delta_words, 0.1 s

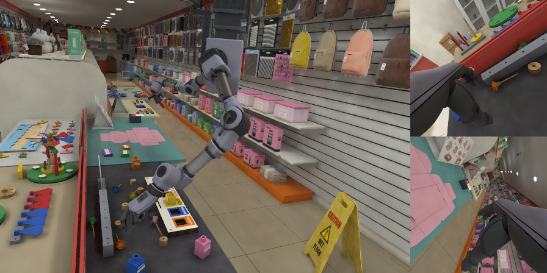R -337 417 2228, 41 82 40, -51 -16 85, 96, tips 15 -12 123, 26 105 124, 5 106 125, -16 106 122, -40 102 103. L -203 626 887, 0 100 1, 89 0 46, 76, tips 15 -1 124, 25 -92 125, 5 -92 125, -11 -40 66, -27 -37 59. Base. Camera 745, 2 28 96, 100 -8 0

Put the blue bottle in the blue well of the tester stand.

R right 0 L right 5 up 1 near 63 ccw 18 open 1t500500500i500500500m500501500r500500500l500500500 B500500500
